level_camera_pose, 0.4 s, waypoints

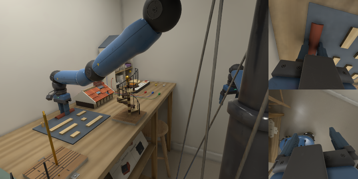R 611 408 908, 4 99 17, 100 -5 5, 94. L -442 396 821, 0 100 0, 90 0 -43, 29. Base. Camera 1235, -1 31 95, 100 4 0
R653602477504599517600495505094 L389599455500600500590500457029 B500500500

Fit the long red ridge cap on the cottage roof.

R653602477504599516600495505094 L389593455500600500590500457000 B501500500
